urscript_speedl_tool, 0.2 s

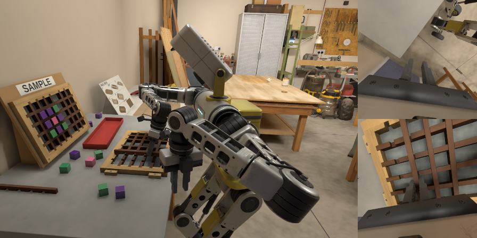R -114 491 884, -26 96 -9, 7 11 99, 11. L 17 405 531, 0 100 1, 93 0 37, 23. Base. Camera 536, 1 35 94, 100 -3 0

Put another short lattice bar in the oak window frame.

speedl(in_tool([-0.003, 0.006, 0.020, 0.04, -0.02, 0.01]), a=5) # right
rq_move(255) # right
speedl(in_tool([0.000, 0.000, 0.000, 0.00, 0.00, 0.00]), a=5) # left
rq_move(202) # left
set_base([0.000, 0.000, 0.00])
